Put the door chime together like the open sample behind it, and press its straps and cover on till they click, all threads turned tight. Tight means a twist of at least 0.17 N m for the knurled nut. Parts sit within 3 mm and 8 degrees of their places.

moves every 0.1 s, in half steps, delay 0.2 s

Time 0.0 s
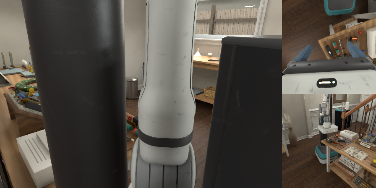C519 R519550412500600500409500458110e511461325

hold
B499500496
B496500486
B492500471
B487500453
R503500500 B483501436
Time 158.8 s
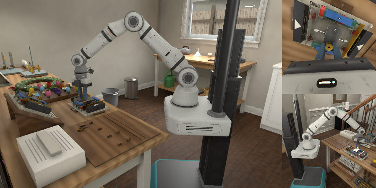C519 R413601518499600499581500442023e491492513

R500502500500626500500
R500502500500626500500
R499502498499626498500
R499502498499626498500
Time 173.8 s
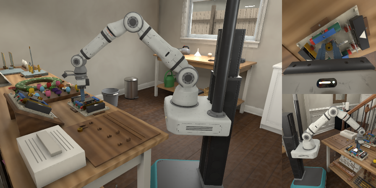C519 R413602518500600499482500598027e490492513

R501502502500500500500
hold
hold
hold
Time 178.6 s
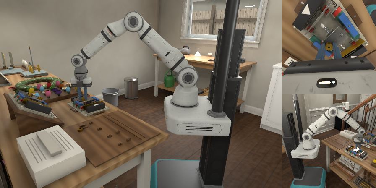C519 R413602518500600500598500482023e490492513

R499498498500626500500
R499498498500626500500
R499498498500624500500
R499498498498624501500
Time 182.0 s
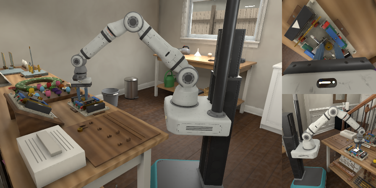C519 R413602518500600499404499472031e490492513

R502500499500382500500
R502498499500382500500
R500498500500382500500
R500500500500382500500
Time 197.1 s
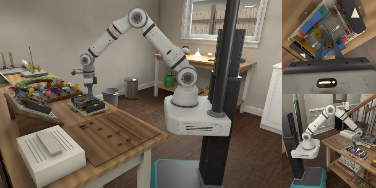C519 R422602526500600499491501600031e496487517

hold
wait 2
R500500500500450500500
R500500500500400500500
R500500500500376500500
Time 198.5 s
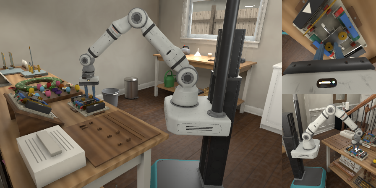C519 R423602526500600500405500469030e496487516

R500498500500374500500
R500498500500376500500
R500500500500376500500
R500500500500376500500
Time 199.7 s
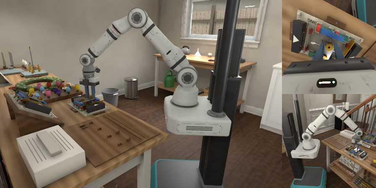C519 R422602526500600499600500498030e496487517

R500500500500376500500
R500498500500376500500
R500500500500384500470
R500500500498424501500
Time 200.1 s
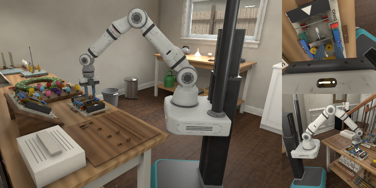C519 R422602526500600500564500577030e495487516

hold
hold
R500498500500500500500
hold
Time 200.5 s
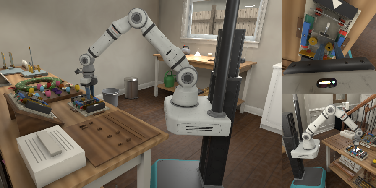C519 R422602526500600499536501593030e496487517

hold
hold
hold
hold
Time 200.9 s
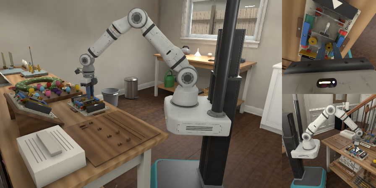C519 R422602526500600499536501593022e496487517

R500500500500550500500
R500500500500598500500
R502500499500622500500
R502500499500624500500
R502500499500626500500
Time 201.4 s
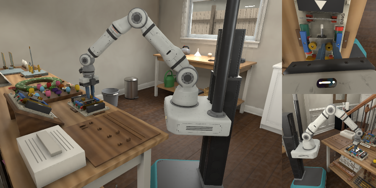C519 R422602527500600499586501551021e496487517

R502500499500626500500
R500500497500624500500
R500500497500624500500
R500500497500624500500
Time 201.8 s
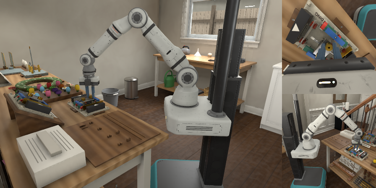C519 R423602527499600500597501476021e496487517

R499500498500626500500
R499500498500626500500
R499500498500624500500
R499500498500624500500
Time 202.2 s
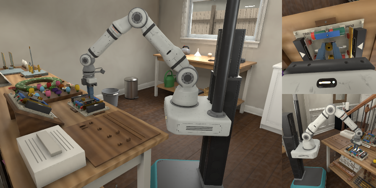C519 R423602526499600500541500409021e496487516

R499500498500626500500
R499500498498626501500
R499500498498624501500
R499500498500624500500
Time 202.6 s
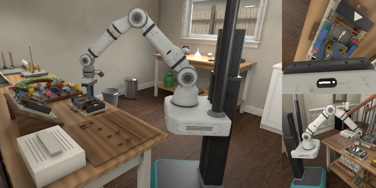C519 R423602526499600500455500411021e496487516

R498500501500626500500
R498500501498626501500
R498500501498626501500
R498500501500624500500
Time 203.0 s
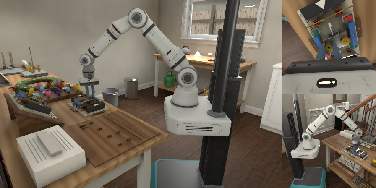C519 R423602526500600500402500480021e496487516

R498500501500624500500
R500500500500626500500
R500500500500626500500
R500500500500624500500
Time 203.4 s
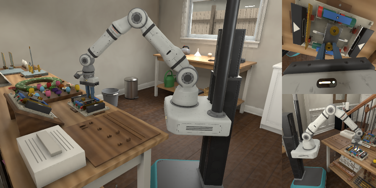C519 R422602526500600500423500564021e495487516

R500500500500616500510
R500500500500576500509
R500500500500530500500
hold
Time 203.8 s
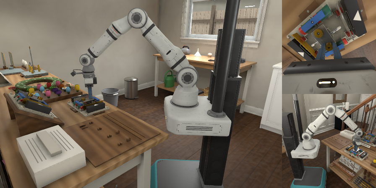C519 R422602526500600499490501600026e495487517

R500500500500500500500
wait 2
R500498500500450500500
R500498500500400500500
R500498500500376500500
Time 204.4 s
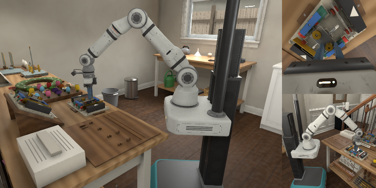C519 R422602526500600499488501599030e495487517

R503500500500376500500
R502500499500376500500
R500500500500376500500
R500500500500374500500
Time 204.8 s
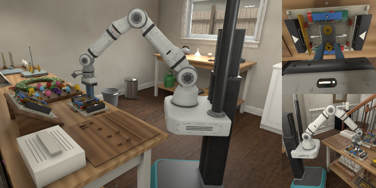C519 R422602526500600500416500555030e496487516

R501500502500374500500
R502498499500376500500
R500498500500376500500
R500500500500374500500
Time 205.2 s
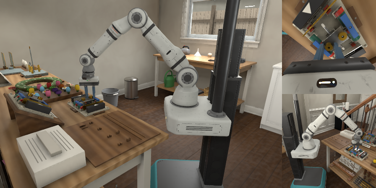C519 R422602526500600500405500469030e496487516

R500500500500374500500
R502500499500376500500
R500500500500376500500
R501500502500374500500
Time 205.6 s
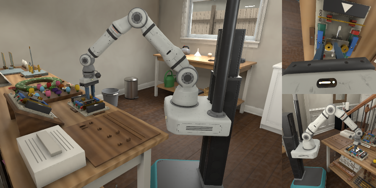C519 R422602526499600500465499406030e496487516

R501500502502374499500
R500498500502376499500
R500498500500376500500
R500500500500376500500
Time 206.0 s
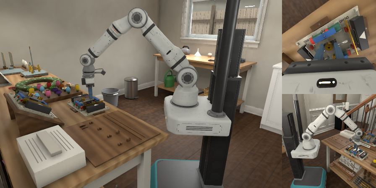C519 R423602526500600500552500414030e496487516

R500500500500376500500
R500500500500374500500
R500498500500374500500
R500498500500376500500
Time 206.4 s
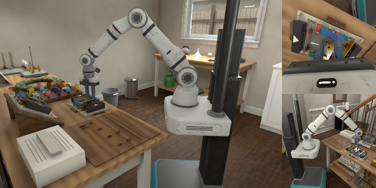C519 R422602526500600500600500498030e496487516

R500498500500376500500
R500500500500376500500
R500500500500384500470
R500500500500424500500
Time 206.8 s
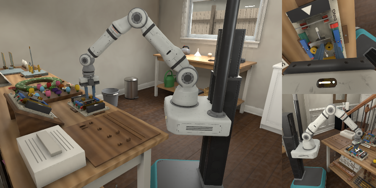C519 R422602526500600500572500569030e496487516

hold
hold
R500498500500500500500
hold
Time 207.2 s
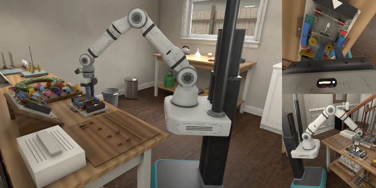C519 R422602526500600500536500593030e496487516

hold
hold
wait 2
R500500500500550500500
R500500500500600500500
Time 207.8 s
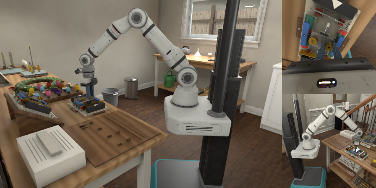C519 R422602526500600500535500594023e496487516

R500500500500622500500
R500500500500624500500
R500500500500624500500
R500500500500624500500
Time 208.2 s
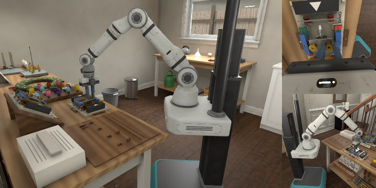C519 R422602527500600500591500541023e496487517

R502500499500626500500
R500500497500626500500
R499500498500624500500
R499500498500624500500
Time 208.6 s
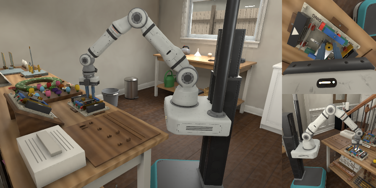C519 R423602527500600499594500465023e496487517

R499500498500626500500
R499500498500626500500
R499500498500624500500
R499500498500624500500
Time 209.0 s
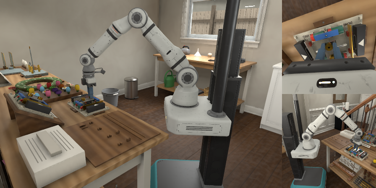C519 R423602526500600499531500405023e496487517

R499500498500626500500
R499500498500626500500
R499500498500624500500
R500500500500624500500
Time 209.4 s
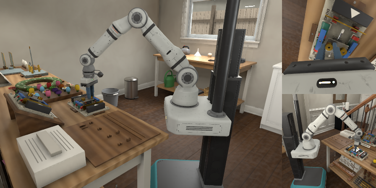C519 R423602526500600499436499423023e496487516

R500500500500626500500
R500500500500626500500
R500500500500624500500
R500500500500624500500
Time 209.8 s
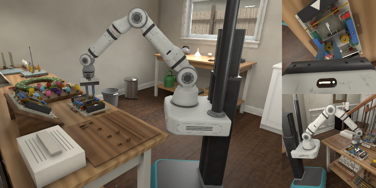C519 R423602526500600500400499491023e496487516

R500500500500626500500
R500500500500626500500
R500500500500624500500
R500500500500616500510
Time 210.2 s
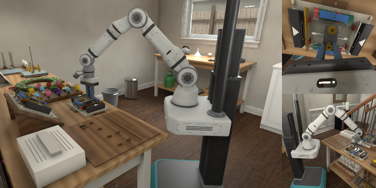C519 R422602526499600500431500572023e496487516

R500500500500576500507
R500500500500530500500
hold
hold
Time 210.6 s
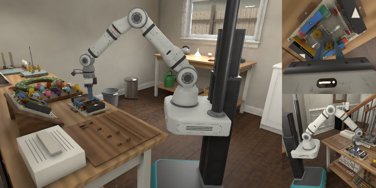C519 R422602526500600500491500600030e496487516

hold
R500498500500450500500
R500498500500400500500
R500500500500378500500
R500500500500376500500
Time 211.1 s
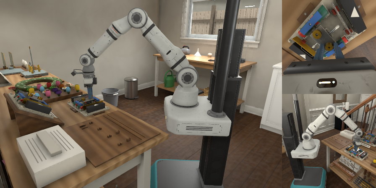C519 R422602526500600500468500595030e496487516

R502500499500376500500
R502498499500374500500
R500498500500374500500
R500500500500376500500
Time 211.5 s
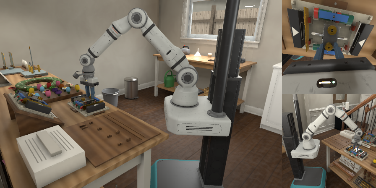C519 R422602526499600500406500535030e496487516

R501500502500376500500
R503500500500374500500
R500500500500374500500
R500500500500376500500
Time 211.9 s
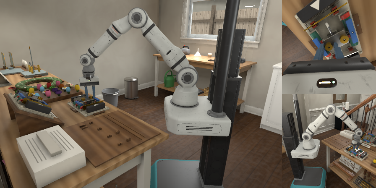C519 R423602526499600500421499439030e496487516

R500500500500376500500
R500498500500376500500
R500498500502374499500
R500500500502374499500
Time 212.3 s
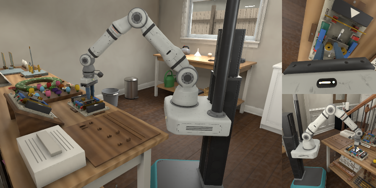C519 R422602526499600499498499400030e496487517

R500500500500374500500
R500498500500376500500
R501498502500376500500
R500498500500376500500
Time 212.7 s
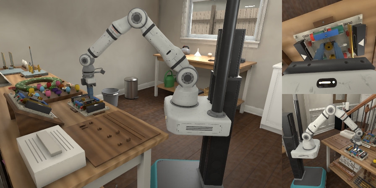C519 R422602526500600499569500428030e496487516

R500500500500376500500
R500500500500374500500
R500500500500374500500
R500500500500376500500
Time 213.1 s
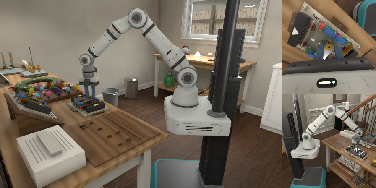C519 R422602526500600500600500509030e496487516

R500498500500376500500
R500498500500384500470
R500498500500424500500
hold
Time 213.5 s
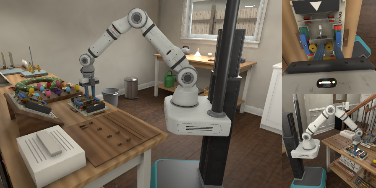C519 R422602526500600500547500588030e496487516

R500500500
hold
hold
R500500500498550501500
R500500500498600501500
